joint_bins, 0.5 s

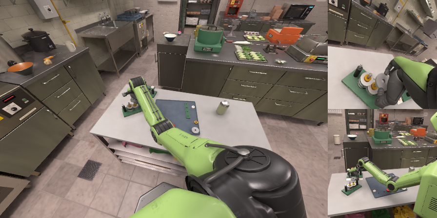R joints 45 -3 68 -77 -4, 707 -117 97, 0 0 -100, 100 10 0, 26, tips 16 20 107, 16 75 107, 6 45 63, -10 44 55. Torso joints 578. Head -28 49. Camera 119 -37 633, 58 -31 -75, -48 -88 0

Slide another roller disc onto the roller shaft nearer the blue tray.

128 128 120 134 127 28 128 128 128 128 128 128 128 128 128 128 128 128 128 128 128
